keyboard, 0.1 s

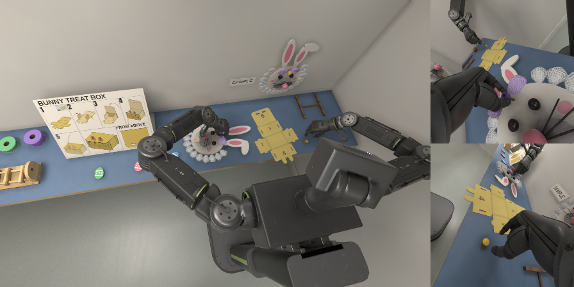R 550 965 486, 0 100 0, -99 0 17, 17, tips 13 18 105, 13 60 105, 6 36 63, -8 34 55, -18 33 50. L 95 963 477, 1 100 3, -100 1 2, 3, tips 13 -28 104, 13 -51 105, 6 -38 53, -9 -36 47, -18 -35 43. Base. Camera 1019, 6 91 41, 100 -7 0

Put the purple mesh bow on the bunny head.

L> f3 x3
